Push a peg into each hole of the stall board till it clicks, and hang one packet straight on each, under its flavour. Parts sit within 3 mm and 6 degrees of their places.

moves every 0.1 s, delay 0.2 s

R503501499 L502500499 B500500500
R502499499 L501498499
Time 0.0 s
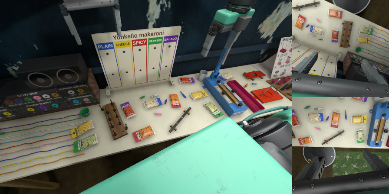C551 R562557359500600500590500544110e639515301 L462541348500600500410500457110e398500283

R501492498e493481505 L500492499e497496502
R502484499e494474505 L501484500e497487502
R503477499e494468504 L503476500e498481502
R504473498e492465503 L503472499e499481501
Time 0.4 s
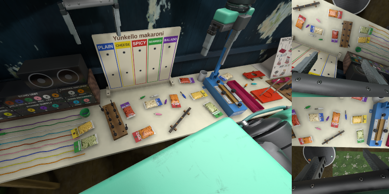C551 R562557359500600500590500544110e638515301 L461540348500600500410500457110e397500283

R503475498e492466503 L502474499e498482501
R503478498e492468505 L502478499e497483502
R503481499e493469505 L502480499e497483502
R503481499e493468505 L502480499e497483502
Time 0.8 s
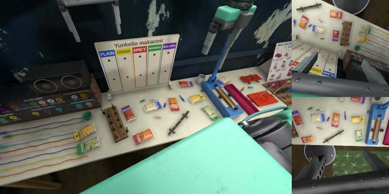C551 R562556358500600500590500544110e638515301 L461539348500600500410500457110e398500283

R503481499e493468505 L502480499e496484502
R503483499e493469506 L502483499e496485502
R503490499e494476506 L502490499e495491502
Re493484506
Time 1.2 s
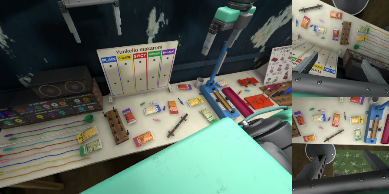C551 R562556358500600500590500544110e638516301 L462539347500600500410500457110e398500283

hold
hold
R503500498
hold
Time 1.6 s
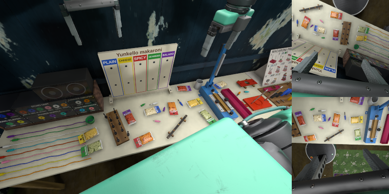C551 R562558359500600500590500544110e639516301 L462541347500600500410500457110e398500283

B499495495
B496483483
B493468468
R513503500 B490457455
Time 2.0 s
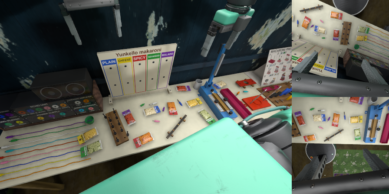C551 R563557358501600500590499544110e639516302 L462541347501600500410501457110e398500283

B489452448
R511501497 B489454450
B491463460
B495478475
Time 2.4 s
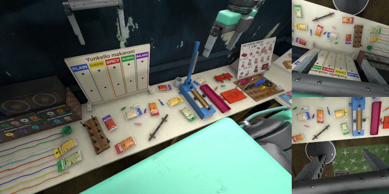C551 R564558358499600500590501544110e636518301 L464541347500600500410500457110e396499280

hold
hold
hold
R506503503
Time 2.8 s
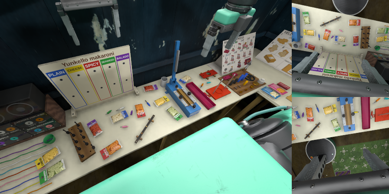C551 R562557357500600500590500544110e638516300 L461540346500600500410500457110e396499281

hold
hold
hold
hold
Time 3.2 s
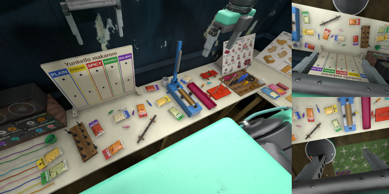C551 R564558358500600500590500544110e641517300 L463541347500600500410500457110e400499282

hold
hold
R504502500 L503501500
L505501500500500500500
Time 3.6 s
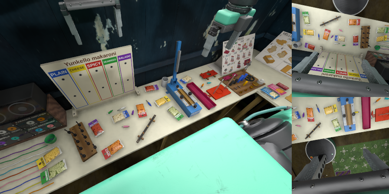C551 R563557358500600500590500544110e641517301 L462541347501600500410501457110e399499283

L506502499500500498500
L508505498500500495500
L511507499499501492500e489512502
R503501498 L516509500499501488500e489512502
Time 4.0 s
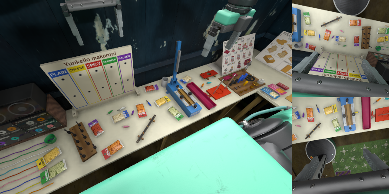C551 R563558358500600500590500544110e640517300 L463541347502600500410502457110e399500283

L521510500499500485500e487515503
L526511498498499483500e484520503
L529510498497498480500e483523504
L531508498497497477500e482524503
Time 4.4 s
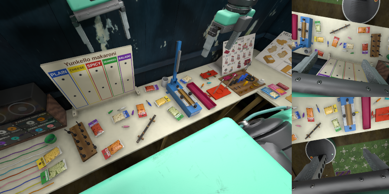C551 R563558358500600500590500544110e640517300 L470545347521598498411518457110e396503283

L532505499497496474500e480526502
L532501500496494472500e479529502
L532497502494491470500e478532502
L530493505493489468500e477534501
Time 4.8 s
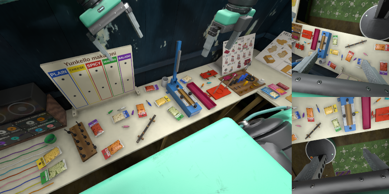C551 R563557358500600500590500544110e640517300 L483548347552585496424544452110e391509284

L525489509492486467500e477537500
L519486514491483467500e476538497
L511485519489480467500e477539496
L502486525487477468500e477541495
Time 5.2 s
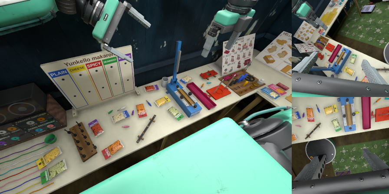C551 R563558358500600500590500544110e640517300 L492545349582558499454564438110e384520285

L492491530484475469500e477543493
L482498535482473471500e479543492
L472509538480470473500e479544489
L464520538478469476500
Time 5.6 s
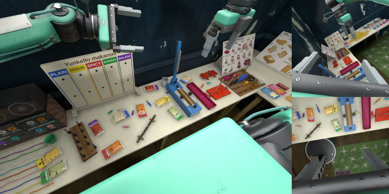C551 R563558358500600500590500544110e640517300 L492539361596513526515556418110e376533283

L457533535475468479500
L452546531473468482500
L449560522471469485500e485540483
L449571512469470488500e485538481
